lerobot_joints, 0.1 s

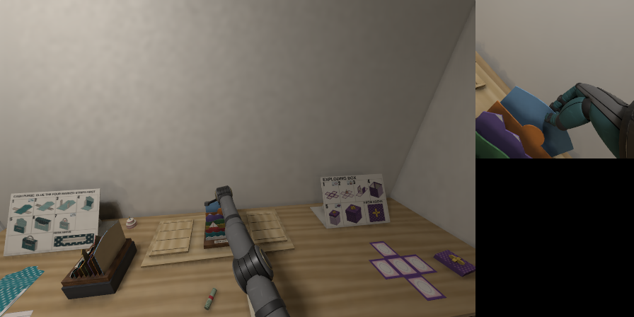R joints -23 70 -34 25 25 38 7, 754 172 187, 25 1 -97, 97 8 25, 0, tips 13 34 104, 18 44 106, 3 44 105. Torso joints 533. Base. Camera 33 149 743, 92 -10 -38, -11 -99 0
{"j1.pos": -22.6, "j2.pos": 69.8, "j3.pos": -33.8, "j4.pos": 24.7, "j5.pos": 25.3, "j6.pos": 38.1, "j7.pos": 7.4, "grip.pos": 0, "thumb_x.pos": 13.4, "thumb_y.pos": 34.1, "thumb_z.pos": 103.7, "index_x.pos": 17.9, "index_y.pos": 44.1, "index_z.pos": 105.8, "middle_x.pos": 3.4, "middle_y.pos": 44.1, "middle_z.pos": 104.6, "t1.pos": 533.0, "forward.pos": 0.0, "left.pos": 0.0, "turn_left.pos": 0.0}

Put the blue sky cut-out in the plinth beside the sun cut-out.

{"j1.pos": -23.5, "j2.pos": 68.6, "j3.pos": -33.6, "j4.pos": 27.4, "j5.pos": 25.3, "j6.pos": 36.9, "j7.pos": 6.9, "grip.pos": 0, "thumb_x.pos": 14.6, "thumb_y.pos": 43.7, "thumb_z.pos": 99.8, "index_x.pos": 17.3, "index_y.pos": 39.0, "index_z.pos": 104.0, "middle_x.pos": 3.7, "middle_y.pos": 41.6, "middle_z.pos": 103.6, "t1.pos": 533.0, "forward.pos": 0.0, "left.pos": 0.0, "turn_left.pos": 0.0}
